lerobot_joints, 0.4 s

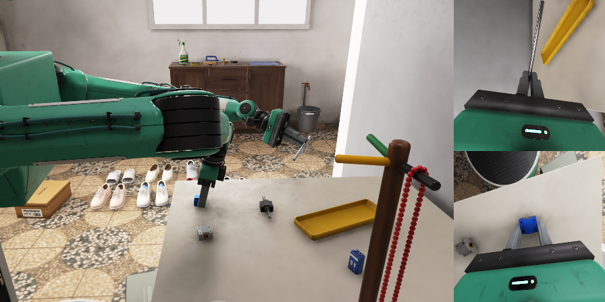R joints 95 11 -112 91 -72 70 -95, 518 40 14, -21 4 -98, 20 98 0, 33. L joints 71 35 -75 76 113 -18 54, 825 88 154, 62 -75 -24, -21 14 -97, 7. Torso joints 561. Camera 451 -794 500, 15 92 -37, 99 -16 0
{"right_j1.pos": 95.2, "right_j2.pos": 10.6, "right_j3.pos": -111.7, "right_j4.pos": 90.5, "right_j5.pos": -71.6, "right_j6.pos": 69.8, "right_j7.pos": -94.9, "right_grip.pos": 30, "left_j1.pos": 71.2, "left_j2.pos": 34.8, "left_j3.pos": -75.5, "left_j4.pos": 76.0, "left_j5.pos": 112.9, "left_j6.pos": -17.5, "left_j7.pos": 54.0, "left_grip.pos": 6, "t1.pos": 560.5}

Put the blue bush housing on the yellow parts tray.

{"right_j1.pos": 96.0, "right_j2.pos": 11.1, "right_j3.pos": -110.9, "right_j4.pos": 91.2, "right_j5.pos": -71.0, "right_j6.pos": 70.3, "right_j7.pos": -94.7, "right_grip.pos": 21, "left_j1.pos": 71.3, "left_j2.pos": 34.8, "left_j3.pos": -75.6, "left_j4.pos": 76.1, "left_j5.pos": 112.8, "left_j6.pos": -17.4, "left_j7.pos": 54.2, "left_grip.pos": 0, "t1.pos": 560.6}
